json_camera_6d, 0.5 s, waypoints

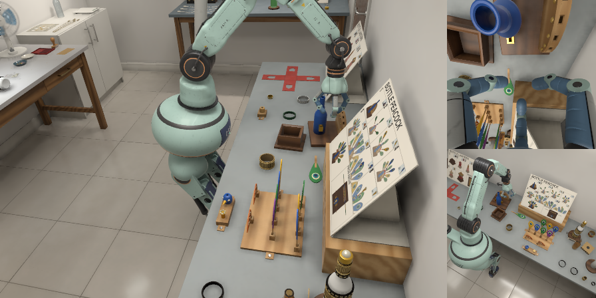R 408 -131 1327, 5 88 46, 79 25 -56, 41, tips 0 -32 135, 24 14 133, -23 13 133. Base. Camera 1650, -8 -80 -59
{"arm": {"position": [0.408, -0.131, 1.327], "rotation": [0.609, -0.395, 0.688, 0.791, 0.248, -0.559], "gripper": 0.041, "thumb": [0.000, -0.032, 0.135], "index": [0.024, 0.014, 0.133], "middle": [-0.023, 0.013, 0.133]}, "base": [0.000, 0.000, 0.000]}

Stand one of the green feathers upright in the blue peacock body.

{"arm": {"position": [0.388, -0.083, 1.332], "rotation": [0.773, -0.368, 0.517, 0.631, 0.366, -0.684], "gripper": 0.034, "thumb": [0.000, -0.026, 0.132], "index": [0.021, 0.011, 0.132], "middle": [-0.021, 0.011, 0.132]}, "base": [0.000, 0.000, 0.000]}
